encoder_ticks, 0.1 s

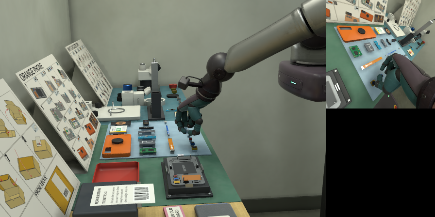R joints -79 74 -64 115 61 30 46, 465 98 45, 3 7 -100, 52 -85 -4, 5, tips 18 32 106, 18 62 108, 6 43 74, -10 40 66, -22 39 60. Torso joints 720. Base. Camera 589 1148 406, -5 -97 -25, -100 6 -2
1154,2895,1320,3357,2743,2387,2576,5,18,32,106,18,62,108,6,43,74,-10,40,66,-22,39,60,720,0,0,2048

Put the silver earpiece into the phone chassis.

1225,2946,1285,3363,2721,2469,2664,5,18,32,106,18,62,108,6,43,74,-10,40,66,-22,39,60,721,0,0,2048
